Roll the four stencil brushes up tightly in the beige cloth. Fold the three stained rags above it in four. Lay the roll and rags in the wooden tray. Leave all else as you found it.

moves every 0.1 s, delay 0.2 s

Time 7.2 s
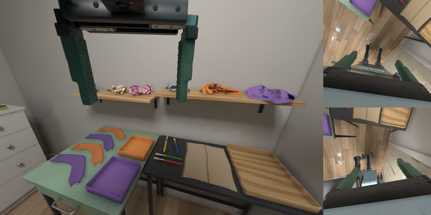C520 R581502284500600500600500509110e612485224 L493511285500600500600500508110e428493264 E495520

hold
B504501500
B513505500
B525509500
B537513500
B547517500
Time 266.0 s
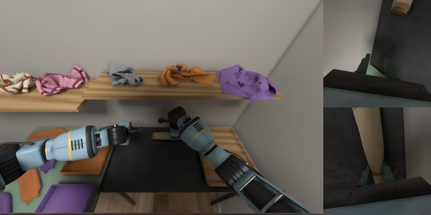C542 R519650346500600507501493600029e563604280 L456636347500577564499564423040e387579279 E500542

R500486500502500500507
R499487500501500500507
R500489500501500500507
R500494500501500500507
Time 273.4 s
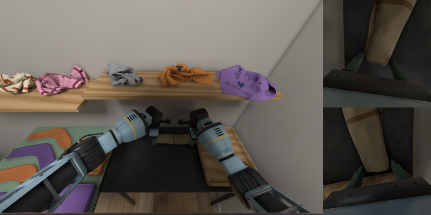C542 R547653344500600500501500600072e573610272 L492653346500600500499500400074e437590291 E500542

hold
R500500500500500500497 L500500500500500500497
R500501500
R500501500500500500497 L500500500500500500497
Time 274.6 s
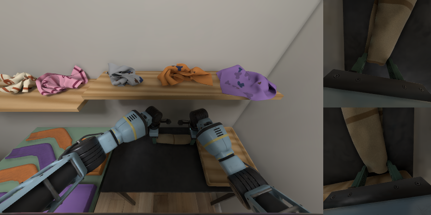C542 R547654344500600500501500600051e573610272 L492653346500600500499500400053e437590291 E500542

hold
R500501500499500500497 L500501500500500500497
L500501500
R500502500500500500497 L500502500500500500497
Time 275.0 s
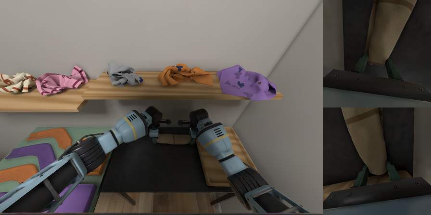C542 R547654344500600501501499600048e573610272 L492654346500600500499500400050e437590291 E500542

hold
R500501499500500500497 L500501500500500500497
hold
R500501500499500500497 L500501500500500500497
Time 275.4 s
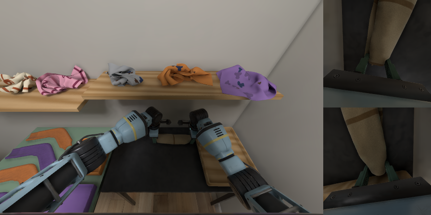C542 R547654344500600501501499600039e573610272 L492654346500600500499500400042e437591291 E500542

hold
R500501500500500500497 L500501500500500500497
hold
R500501500500500500497 L500501500500500500497
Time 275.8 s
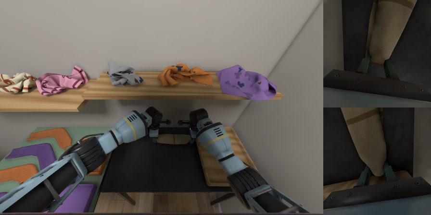C542 R547654344501600500501500600036e573610272 L492654346500600500499500400039e437591291 E500542

hold
R500501500499500500497 L500501500500500500497
hold
R500501500500500500497 L500501500500500500497
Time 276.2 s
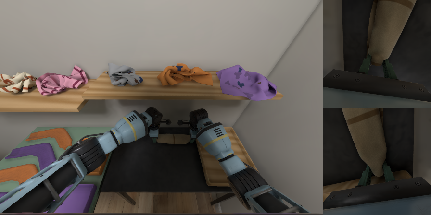C542 R547654344501600500501500600030e573610272 L492654346500600500499500400033e437591291 E500542

hold
R501501500500500500497 L500501500499500500497
hold
R500501500500500500497 L500500500500500500497
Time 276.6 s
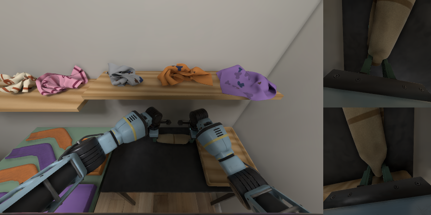C542 R547654344501600500501500600025e573610272 L492654346500600501499501400028e437591291 E500542

hold
R500501500500500500497 L499501500500499500497
hold
L500501501500500500497
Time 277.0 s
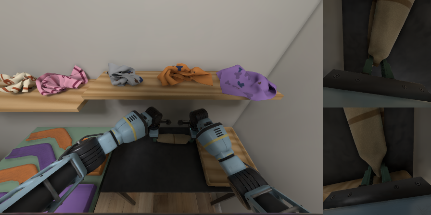C542 R547654344501600500501500600020e573610272 L492654346500600500499500400023e437591291 E500542

hold
L500500500
L500501500500500500497
hold
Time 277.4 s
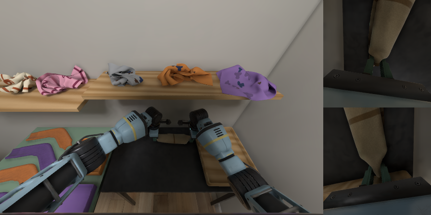C542 R547654344501600501501499600019e573610272 L492654346500600500499500400018e437591291 E500542

L500500500500500500497
hold
L500501500500500500497
hold
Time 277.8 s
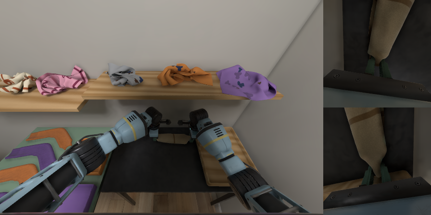C542 R547654344501600501501499600019e573610272 L492654346500600500499500400014e437591291 E500542

L500501500500500500497
hold
L500501500499500500497
hold
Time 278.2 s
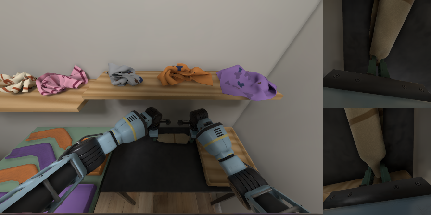C542 R547654344501600501501499600019e573610272 L492654346500600501499501400008e437591291 E500542

hold
hold
hold
L500501500500500500508
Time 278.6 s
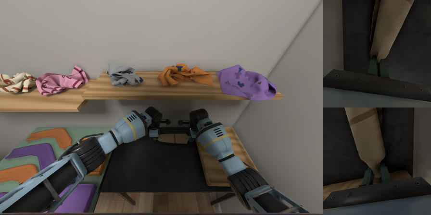C542 R547654344501600501501499600019e573610272 L492654346501600500499500400005e437591291 E500542

hold
hold
hold
hold
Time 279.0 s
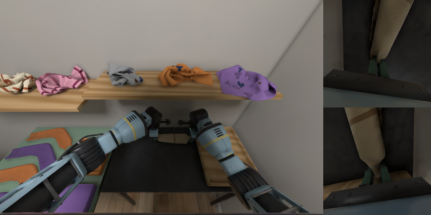C542 R547654344501600501501499600019e573610272 L492654346501600500499500400006e437591291 E500542

hold
hold
hold
hold
hold
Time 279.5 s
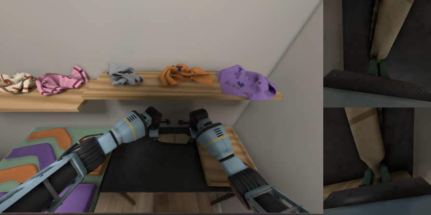C542 R547654344501600501501499600019e573610272 L492654346501600500499500400006e437591291 E500542

hold
hold
hold
hold
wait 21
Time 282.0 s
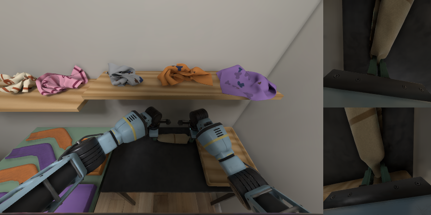C542 R547654344501600501501499600019e573610272 L492654346501600500499500400006e437591291 E500542

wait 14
R500502500499500501495 L500501501500500501505
hold
R500501499499500500495 L500501500500500501505
R500502499499500500505
hold
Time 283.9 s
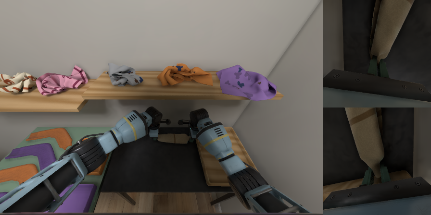C542 R547654344500600500501500600018e573610272 L492654346500600500499500400005e438591291 E500542

R500501500
hold
R500500500501499500500 L500499501501500500500
R500498500 L500498501
R500497501501500500500 L500497500501500500500
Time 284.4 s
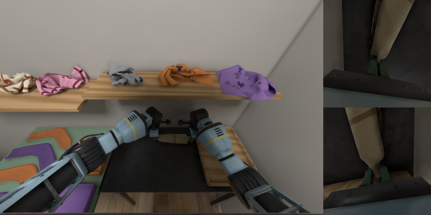C542 R547654344500600499501501600018e573610272 L492654346499600500499500400005e438591291 E500542

R500496501 L500496500
R500495500501500500500 L500495500501500500500
R500494500502500500500 L501495501502500500500
R500494500 L501495501
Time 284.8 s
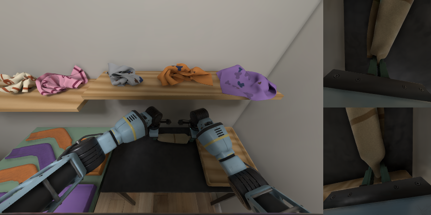C542 R547653344500600501501499600018e574610272 L491653346499600501499501400005e436591291 E500542

R500495500501499500500 L500494500501500500500
R500494501 L500494501502500500500
R500494501501500500500 L500494501
R500494501502500500500 L500494500501500500500
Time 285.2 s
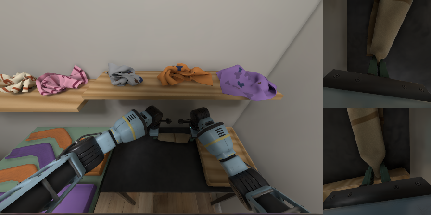C542 R547650344500600503501497600018e574610271 L492651346499600503499503400005e435590291 E500542

R500495500 L500495500502500500500
R500495500501500500500 L500495500
R500495500502500500500 L500495500501500500500
R500495500 L500495501
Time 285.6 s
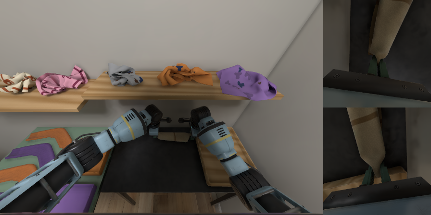C542 R547648344500600505501495600018e575610271 L492648346499600506499506400005e434590291 E500542

L500497501501500500500
L500499500
hold
R500500500
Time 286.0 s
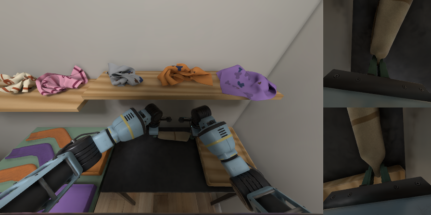C542 R547646344500600507501493600018e575611271 L492646346499600508499508400005e433590292 E500542

hold
hold
hold
hold
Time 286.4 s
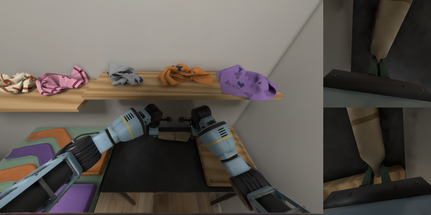C542 R547646344500600507501493600018e575611271 L492646346499600508499508400005e433590291 E500542

hold
hold
hold
hold
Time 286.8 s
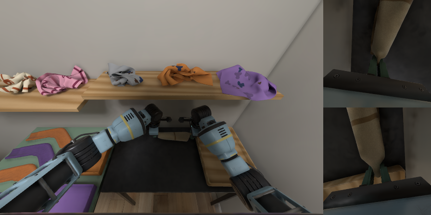C542 R547646344500600507501493600018e575611271 L492646346499600508499508400005e433590291 E500542

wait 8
R500497500501500500500 L500497501501500499500
R501494501502500499500 L501494501502500497500
R502491501504499498500 L502491501504500496500
R502488501505499497500 L502489501505500496500
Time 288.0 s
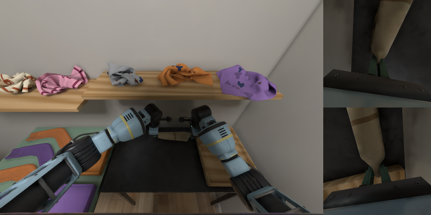C542 R547645344500600508501492600018e575611271 L492645346500600509499509400005e433590291 E500542

R503488501505500497500 L503487501505500496500
R504489502505500497500 L505488501505500495500
R508491502504499496500 L509491502505499494500
R512493502504499496500 L512493502504499494500
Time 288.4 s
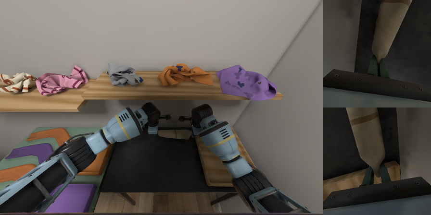C542 R548640345504599515500485599018e577611270 L493640347507599516500516401005e428590291 E500542

R517496502504500496500 L517496502504500494500
R520498502503500495500 L521499503504500493500
R523499503502499495500 L523500503503499493500
R523500503502499495500 L522499502503499493500
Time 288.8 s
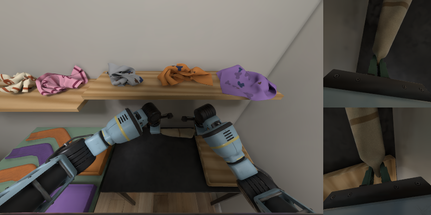C542 R554638346511597521498479598018e581611269 L499638348516596522503522402005e428591290 E500542

R523500502503500495500 L523500502503499492500
R523500501503500495500 L523500502504499492500
R522500502502499495500 L523499502504499493500
R523500502502499495500 L523499502503500493500
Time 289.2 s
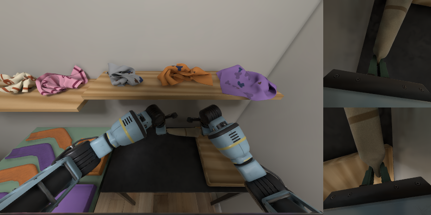C542 R564638347517595525496476597018e586610268 L509638349526593526507525403005e432594289 E500542

R523499501502499496500 L523500502503500493500
R523500501502499496500 L522500502503499494500
R523500502502500496500 L522499502503498495500
R523499501501500496500 L522499502502499495500
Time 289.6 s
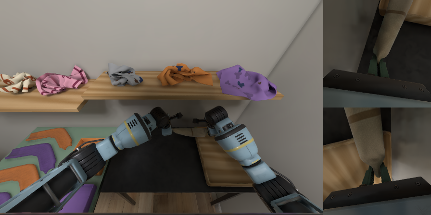C542 R575638347524593528493473596018e594609265 L520638349536588531511529405005e438596287 E500542

R523499501501499495500 L523500502502499494500
R522500501502499495500 L522500502503499494500
R523500501502499496500 L522500501503499494500
R522499501501499496500 L521499501502499495500
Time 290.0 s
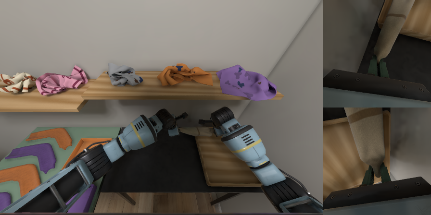C542 R584638348529591530491472595018e598608264 L529638350542585534514530406005e443596287 E500542

R518499501501499497500 L518499501502499496500
R513500501501500497500e503501497 L512499501502499497500
R507500500 L506500500
hold
